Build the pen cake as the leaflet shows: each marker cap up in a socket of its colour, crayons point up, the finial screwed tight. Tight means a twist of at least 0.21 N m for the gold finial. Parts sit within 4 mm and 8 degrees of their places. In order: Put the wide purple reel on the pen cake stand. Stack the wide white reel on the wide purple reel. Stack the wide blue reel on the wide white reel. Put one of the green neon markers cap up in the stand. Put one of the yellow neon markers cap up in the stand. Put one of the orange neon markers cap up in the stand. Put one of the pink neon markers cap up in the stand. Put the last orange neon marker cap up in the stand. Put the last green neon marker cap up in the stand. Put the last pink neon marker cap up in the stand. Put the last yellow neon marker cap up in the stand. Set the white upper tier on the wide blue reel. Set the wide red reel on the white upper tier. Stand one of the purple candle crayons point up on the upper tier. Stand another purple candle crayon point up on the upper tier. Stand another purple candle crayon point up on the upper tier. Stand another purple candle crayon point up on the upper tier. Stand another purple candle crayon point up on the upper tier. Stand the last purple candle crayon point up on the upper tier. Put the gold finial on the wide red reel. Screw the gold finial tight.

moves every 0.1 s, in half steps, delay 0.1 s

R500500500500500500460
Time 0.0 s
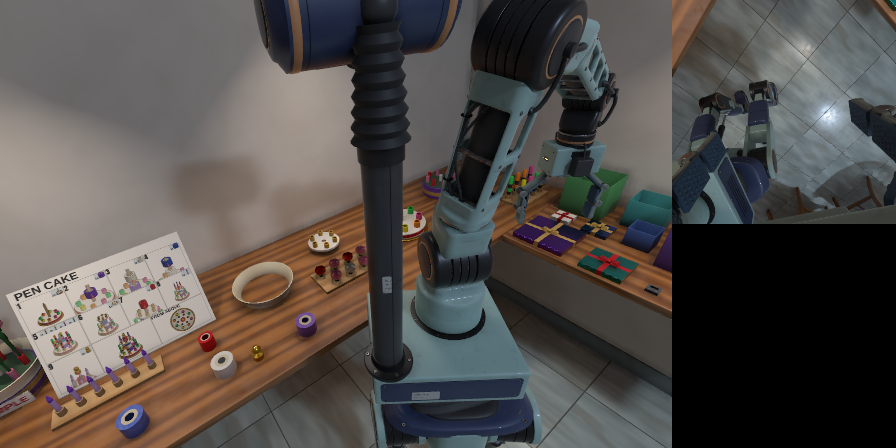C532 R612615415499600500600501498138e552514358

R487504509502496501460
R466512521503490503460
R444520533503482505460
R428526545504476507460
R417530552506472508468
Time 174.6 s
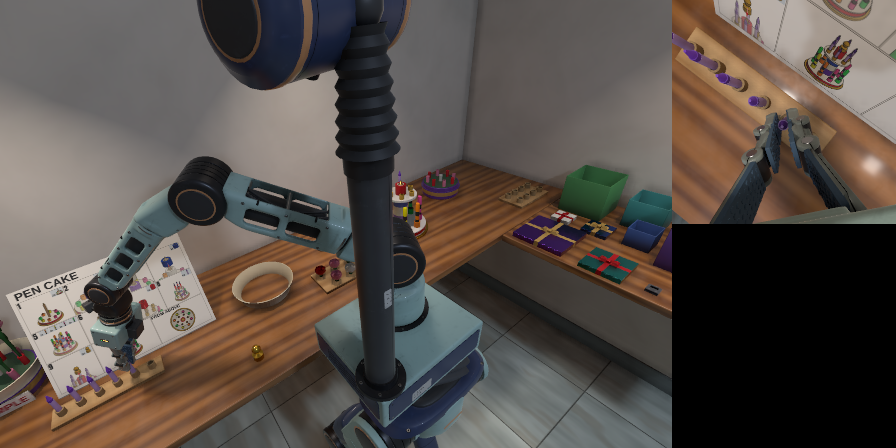C532 R343677383469595503509500600010e436559375

hold
hold
R500474500
R505450504
R533442523500506500500
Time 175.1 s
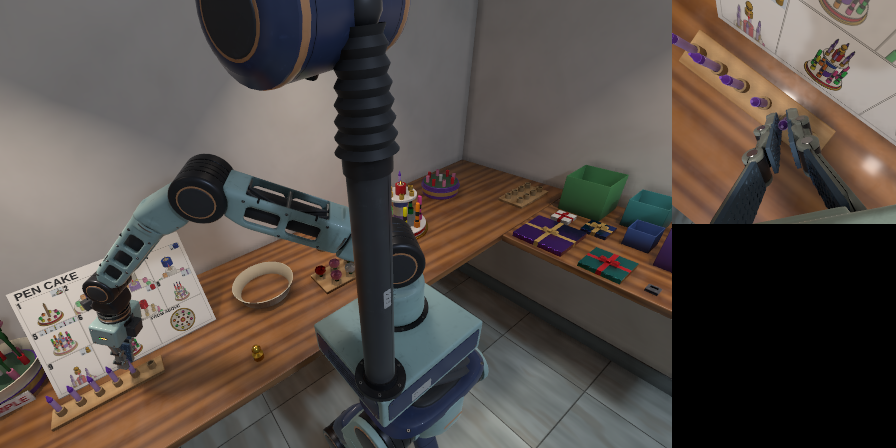C532 R344672383468595503509500600010e438555375

R562452542500514500500
R584464555500518500500
R594478562501520498500
R597486565499522498500
R599486568499522498500
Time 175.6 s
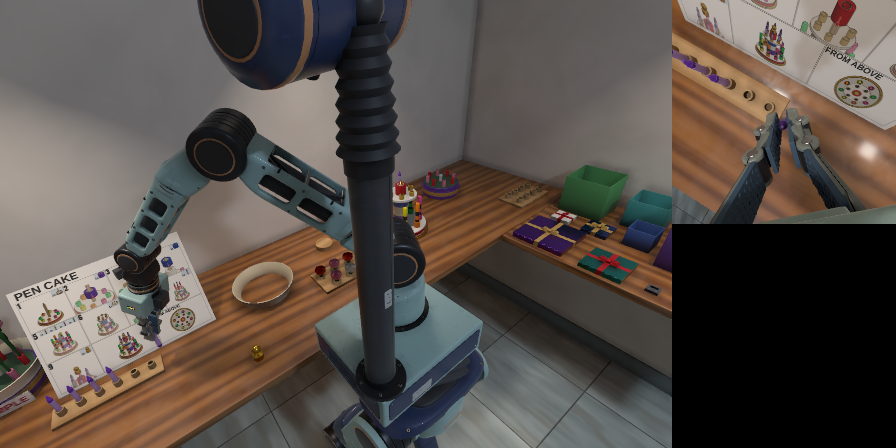C532 R366663398469595508525500597010e452538379

R597484565501522498500
R599484566501522498500
R600484564501522498500
R599484568501522498500
R597486565499520498500
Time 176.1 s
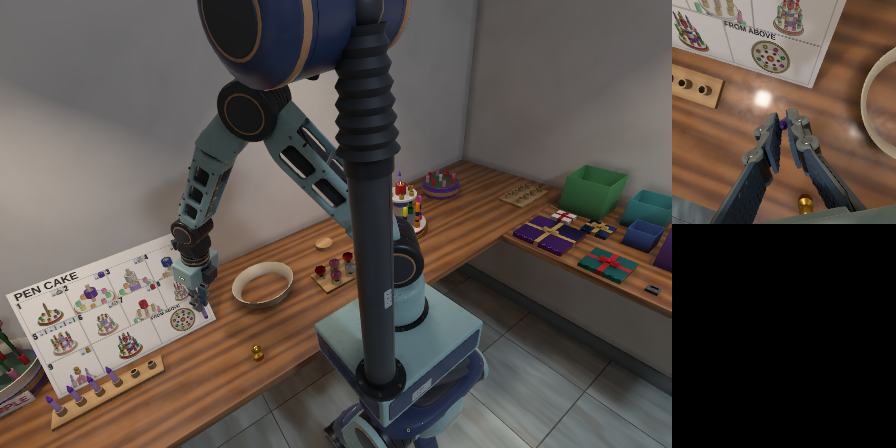C532 R393658416471595514544500590010e468526384

R597486565499520498500
R595484565501522498500
R597484565501522498500
R599484566501522498500
R597486565501522498500
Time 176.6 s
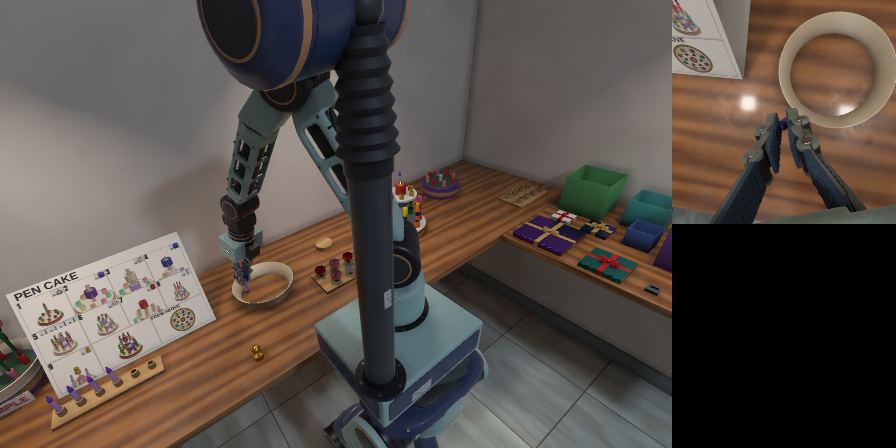C532 R420654434474595519561501579010e483519389

R597486565501522498500
R597486565501522498500
R597484565501522498500
R599484566501522498500
R599486568501522498500
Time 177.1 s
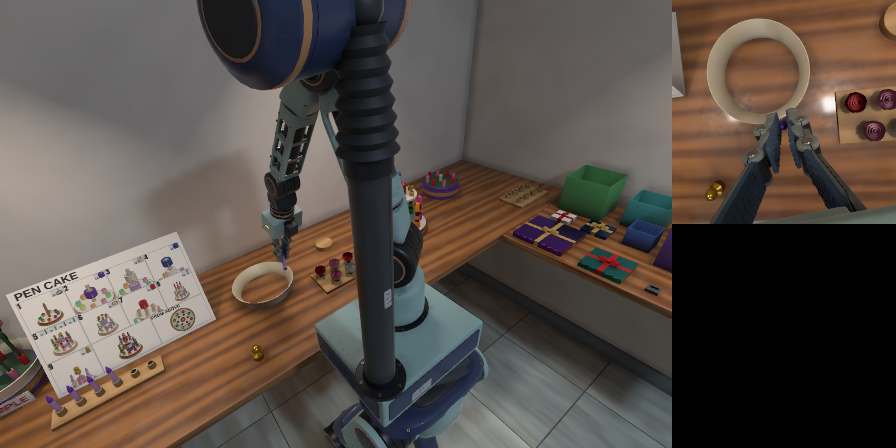C532 R446649452479595524576501565010e497515392

R600486568501522498500
R600486568501522498500
R597484567501522498500
R597484567501522498500
R599484568501522498500
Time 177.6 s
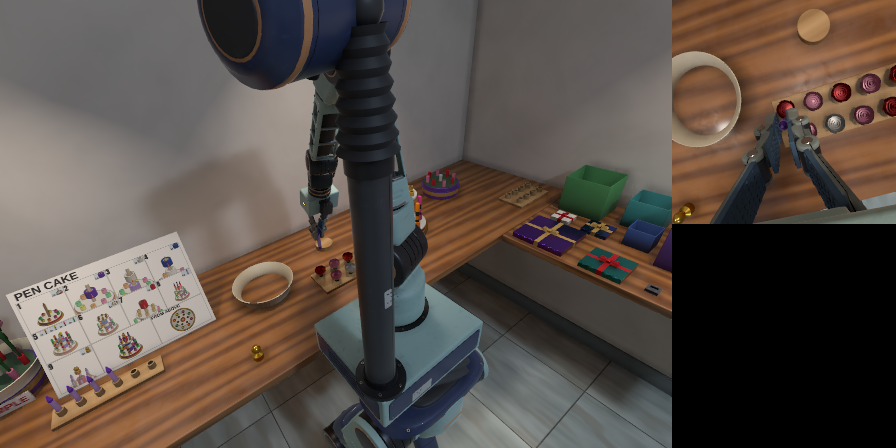C532 R473644471484595527588501548010e504514394

R599486566501522498500e498504520
R599486568501522498500e492506525
R598484570501522498500
R597484567501522498500
R597484567502522499500
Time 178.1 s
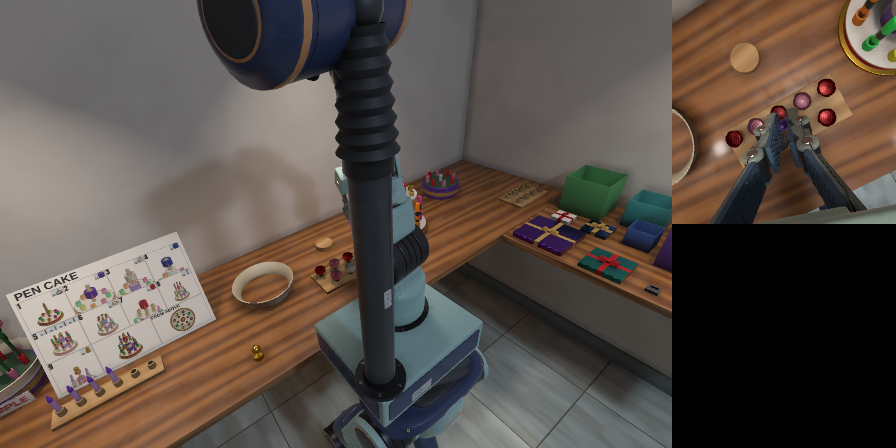C532 R500640489490595530596501529010e504516402

R597484567502522499500
R595484567501522498500
R594484568501522498500
R592484570501522498500
R594482570502522499500
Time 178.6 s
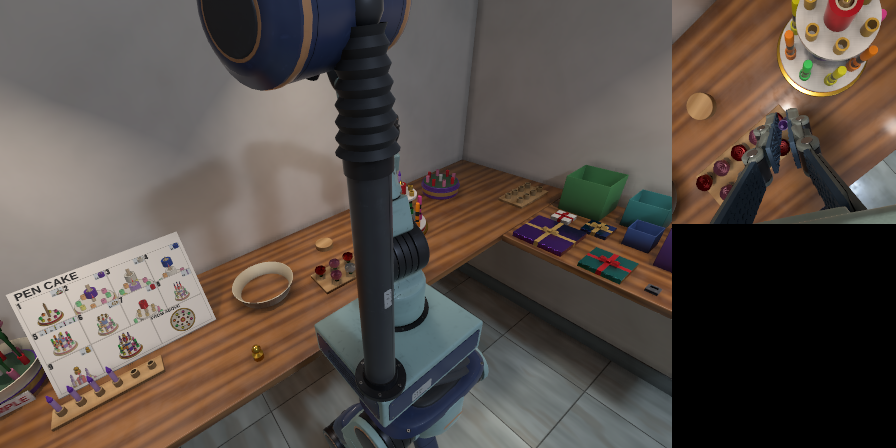C532 R526636509497595531600500508010e504521417

R595482573502522501500
R593482572502522501500e508540569
R588482575502522499500
R580482581502524499500
R556484592502524499500
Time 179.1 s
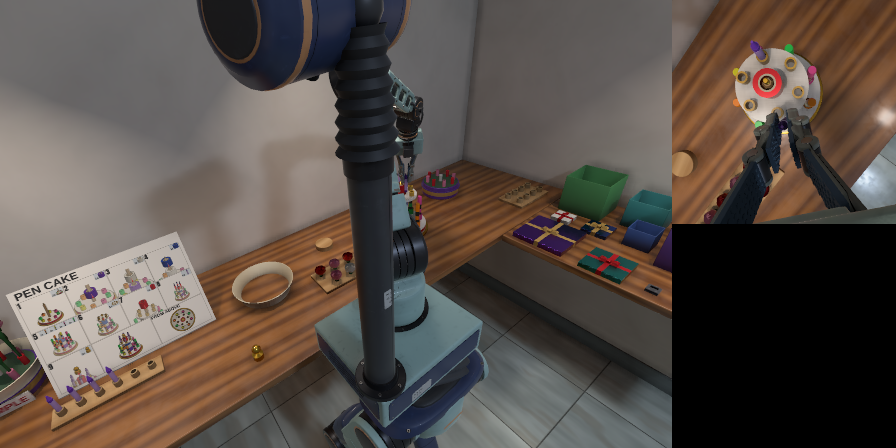C532 R551631530504595531599501487010e507533437

R529492597502520499500
R508510569502514499500
R502524536502508499500
R500518513
hold
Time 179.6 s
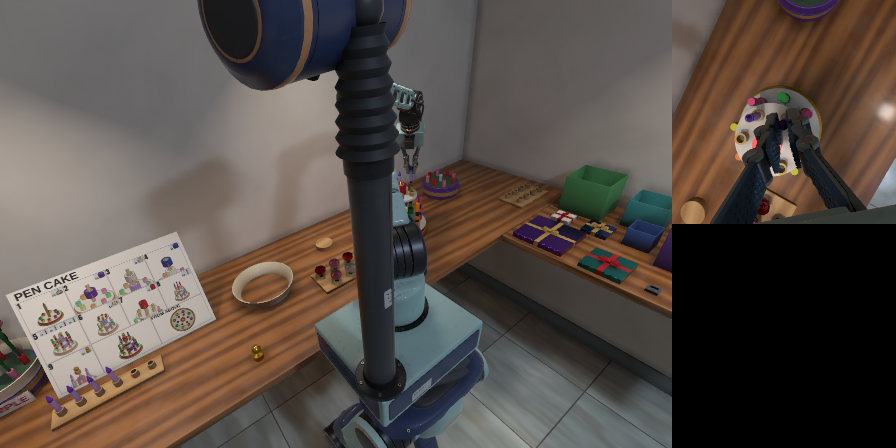C532 R554633545508595530597500476010e509545449

R498502499
hold
hold
R500504500499500502500
R498508499
R498512499499500502500
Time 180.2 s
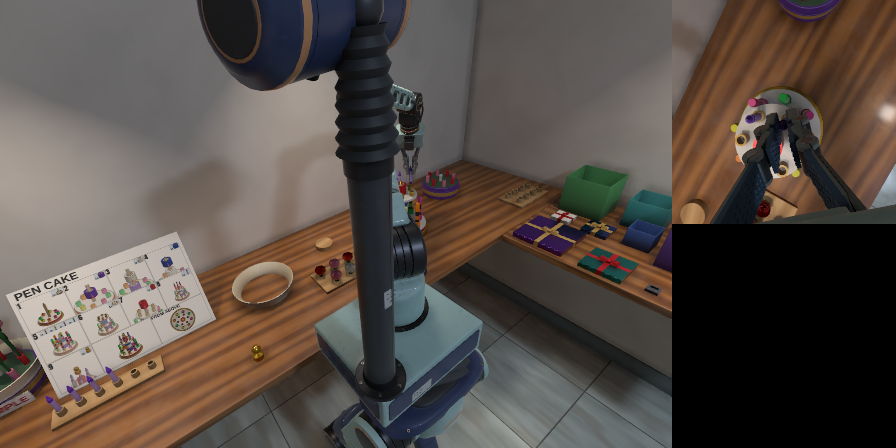C532 R554634545507595530597501476010e509545449

R498514499499500502500
R500516500
R502518501
R500522500
R500524500
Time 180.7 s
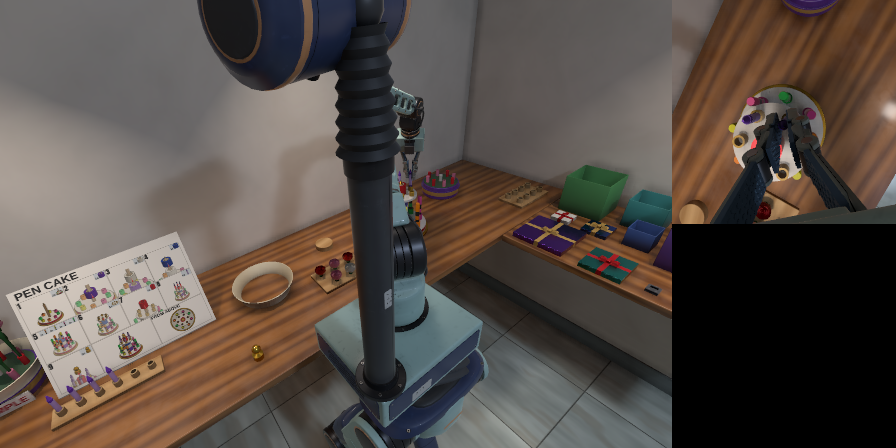C532 R554638545506595530597502476010e509546450

R500516500
hold
hold
hold
hold
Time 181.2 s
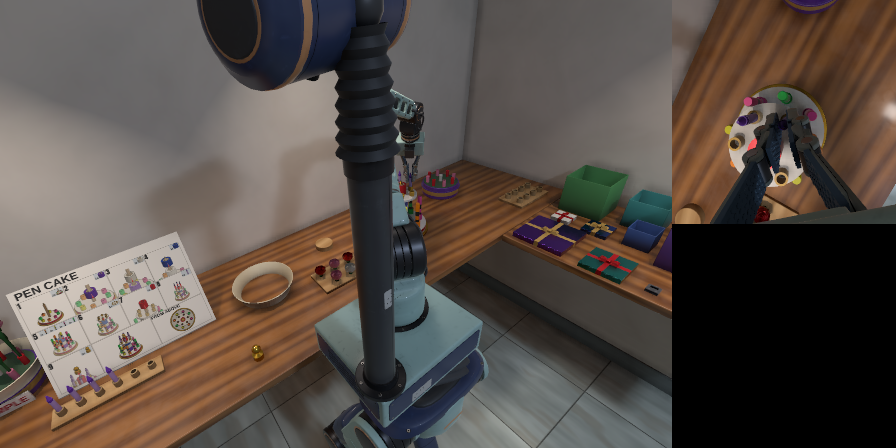C532 R554641545506595530597502476010e509547450

hold
R498502499500500500514
R498502499500500500513
hold
hold
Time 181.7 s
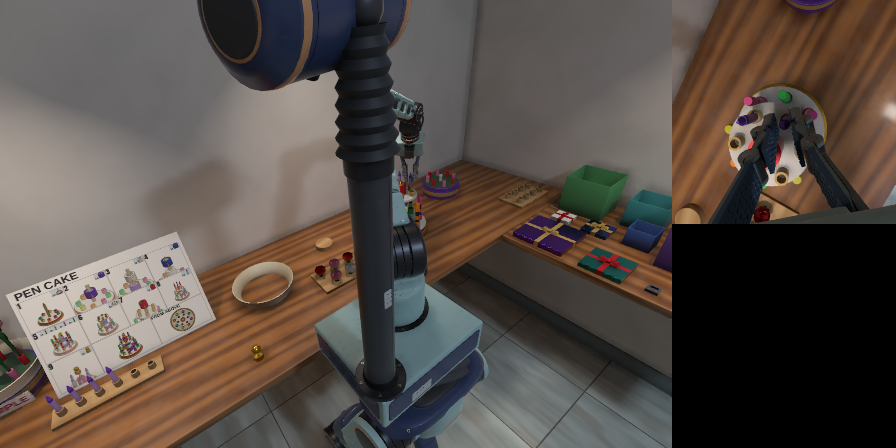C532 R554641545506595530597502476023e509547450

hold
hold
hold
R502474501
R498444499
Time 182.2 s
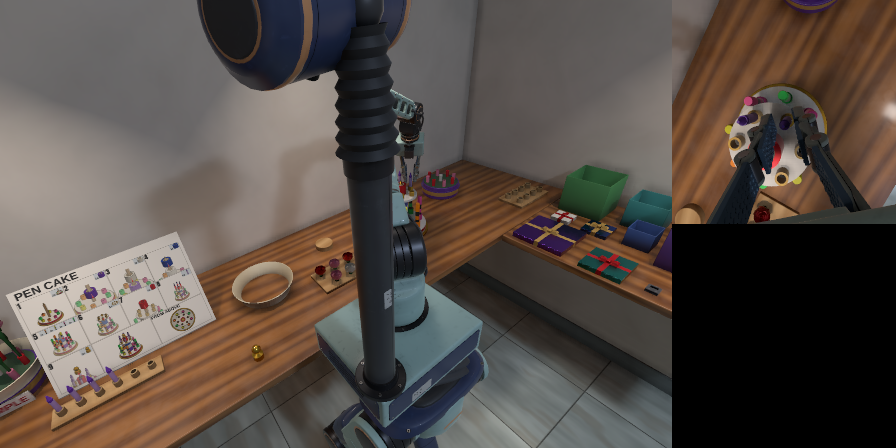C532 R554641545506595530597502476023e509546450

R488414490500496500500
R473404479498492499503
R444420458498488499500e469446444
R417452437500482500500e460438427
R401480426500478500500e462440417
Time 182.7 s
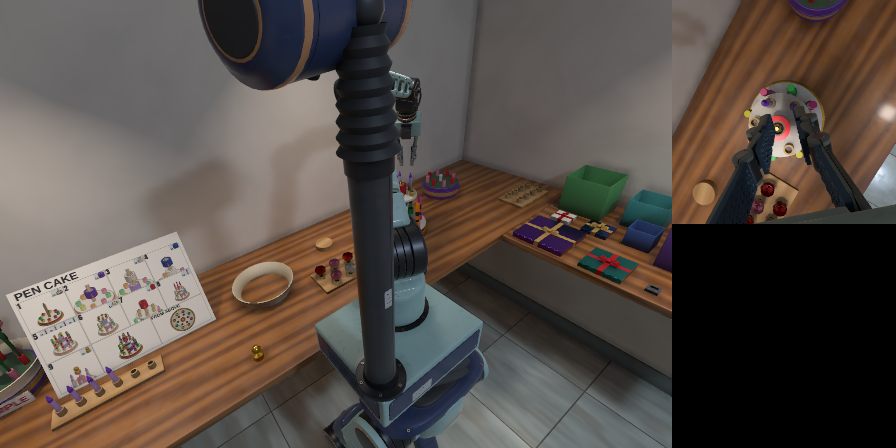C532 R545620538504595531598501483026e504533436

R398500423498478501500
R403514427498478501500
R399520425498476499500
R399518425498476499500
R397518425498478501500
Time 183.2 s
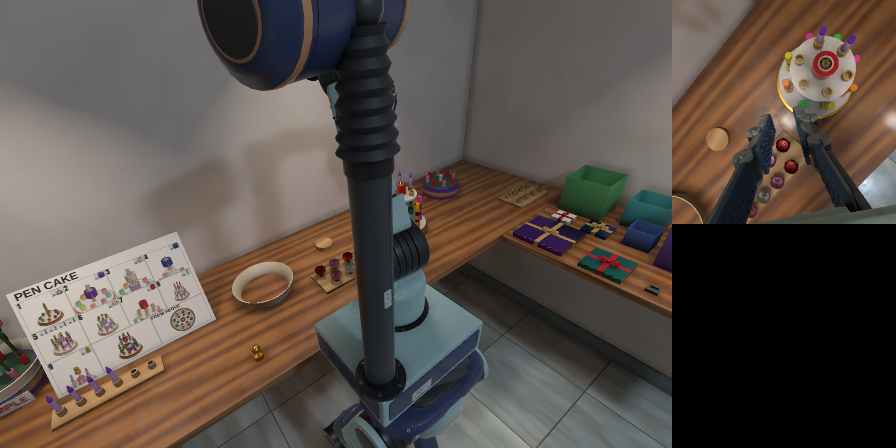C532 R518621517498595531600501505026e499521414

R403518427498478501500
R397520425498476501500
R399518425498476499500
R399518425498478499500
R401518426499478502500
